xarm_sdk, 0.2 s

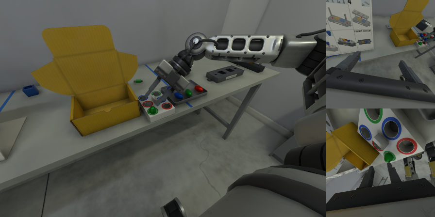R 422 -165 87, 7 70 -71, -55 -57 -61, 37. L 284 336 218, 72 -38 -58, -45 -89 2, 110. Base. Head -28 42. Camera 114 -39 336, 66 -35 -67, -47 -88 0
right.set_servo_cartesian([422.0, -164.7, 87.0, -139.5, 20.3, -27.4])
right.set_gripper_position(289)
left.set_servo_cartesian([284.1, 335.5, 218.0, 177.8, -54.6, -25.0])
left.set_gripper_position(850)
base.move(0.0, 0.0, 0.0)
head.move(-28.0, 41.9)

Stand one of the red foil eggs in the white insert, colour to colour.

right.set_servo_cartesian([423.7, -169.1, 88.1, -136.3, 7.4, -15.6])
right.set_gripper_position(327)
left.set_servo_cartesian([284.4, 335.3, 218.0, 177.8, -54.6, -25.0])
base.move(0.1, 0.1, 0.0)
